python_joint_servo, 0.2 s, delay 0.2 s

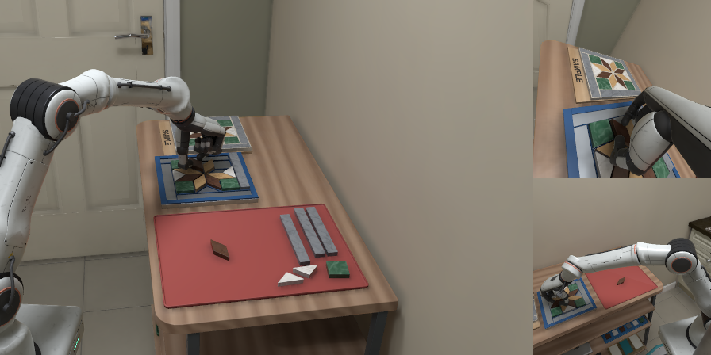R joints -64 30 81 -18 37 3, 388 672 31, 0 0 -100, 55 83 0, 13, tips 24 42 155, 25 89 157, 9 64 89, -14 60 80, -31 59 73. Torso joints 378. Base. Camera 520 -858 891, 4 86 -50, 100 -1 6
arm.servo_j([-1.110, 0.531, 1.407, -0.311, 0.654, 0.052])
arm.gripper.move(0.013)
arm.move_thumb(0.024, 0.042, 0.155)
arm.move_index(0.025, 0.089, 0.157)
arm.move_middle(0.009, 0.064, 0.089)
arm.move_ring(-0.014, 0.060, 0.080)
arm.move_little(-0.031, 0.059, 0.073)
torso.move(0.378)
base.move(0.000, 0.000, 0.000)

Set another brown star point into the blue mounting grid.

arm.servo_j([-1.110, 0.537, 1.415, -0.310, 0.638, 0.061])
arm.gripper.move(0.000)
arm.move_thumb(0.025, 0.049, 0.153)
arm.move_index(0.026, 0.082, 0.154)
arm.move_ring(-0.014, 0.061, 0.079)
arm.move_little(-0.030, 0.058, 0.073)
